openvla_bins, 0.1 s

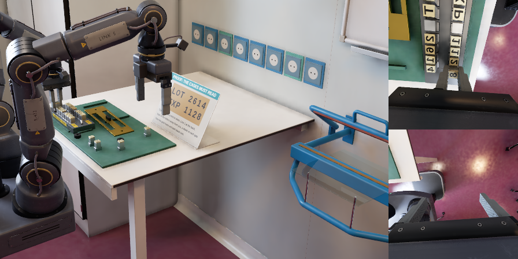R -107 -69 1327, -2 91 41, 60 34 -73, 110. L -550 -101 2055, -2 91 41, -80 23 -55, 17. Base. Camera 818, 1 -91 -41

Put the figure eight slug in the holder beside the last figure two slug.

128 128 128 128 128 128 255 128 129 128 128 128 128 24 128 128 128
